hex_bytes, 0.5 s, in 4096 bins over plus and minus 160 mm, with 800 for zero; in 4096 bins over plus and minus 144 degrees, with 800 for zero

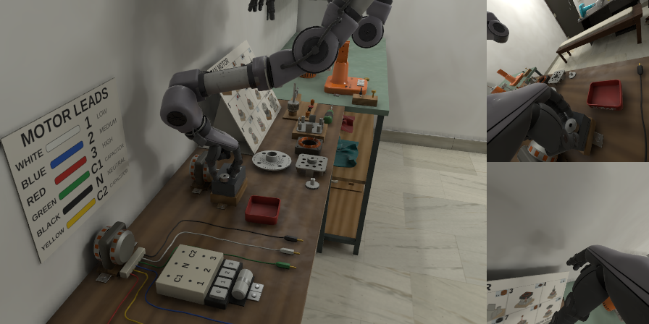R 64 229 1421, -13 99 3, -51 -9 85, 96, tips 15 -12 123, 26 105 124, 5 106 125, -16 106 122, -40 102 103. L -48 532 879, -1 100 1, -85 -1 -52, 29, tips 15 -25 124, 22 -69 125, 5 -69 125, -11 -40 66, -27 -38 60. Base. Camera 619, 0 49 87, 100 0 0

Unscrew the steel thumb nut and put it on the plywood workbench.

8008008008008008000008008008008008008008008008008008008008008008007FC7FB82C8028028ACB23800800800800800800800800800800800800800800800800800800
